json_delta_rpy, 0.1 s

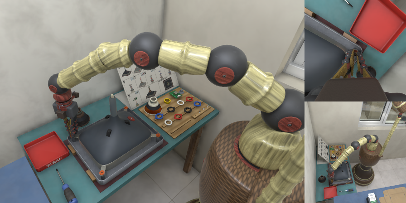R 776 280 69, 1 1 -100, 91 41 1, 8. Base. Camera 81 609 834, 45 -63 -63, -79 -61 5

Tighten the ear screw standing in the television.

{"arm": {"position": {"x": -1.8, "y": 0.7, "z": -0.1}, "rotation": {"roll": -0.1, "pitch": -0.1, "yaw": -12.7}, "grip": 0.00}}
